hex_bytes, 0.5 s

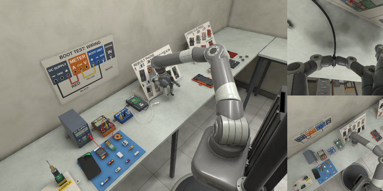R 152 864 1054, 34 94 -7, 42 -8 90, 4, tips 0 -17 158, 30 104 172, 0 10 161, -30 105 172. Base. Camera 1721, -4 63 77, 100 6 0

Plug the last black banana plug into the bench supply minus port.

7DA809794800800800FFF8007F38068007E68038008138068007F4802800800800
